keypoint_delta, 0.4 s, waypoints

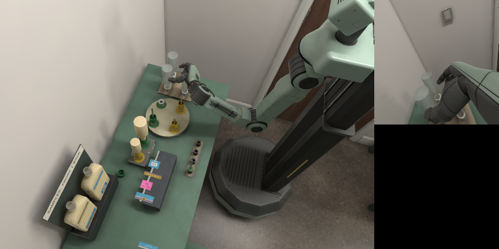R 4 1169 908, -69 58 43, 53 0 85, 52, tips 20 7 148, 20 105 150, 8 53 89, -14 49 79. Base. Camera 1361, 4 88 47, 100 -5 0

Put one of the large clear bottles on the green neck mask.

R495503503503499505499500496t500504500i500497500m500500500r500500499 B500500500
